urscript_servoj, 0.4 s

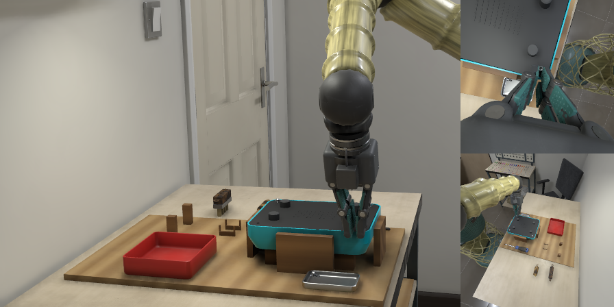R joints 124 6 71 111 -59 -83 7, 508 137 959, -3 -30 -95, -100 8 0, 8. Torso joints 530. Base. Camera 394 1362 1339, 25 -95 -20, -97 -25 -4
servoj([2.1652, 0.1043, 1.2357, 1.9449, -1.0244, -1.4542, 0.1264])
rq_move(237)
set_torso([0.530])
set_base([0.000, 0.000, 0.0000])

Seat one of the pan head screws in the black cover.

servoj([2.1645, 0.1024, 1.2347, 1.9457, -1.0257, -1.4509, 0.1282])
rq_move(255)
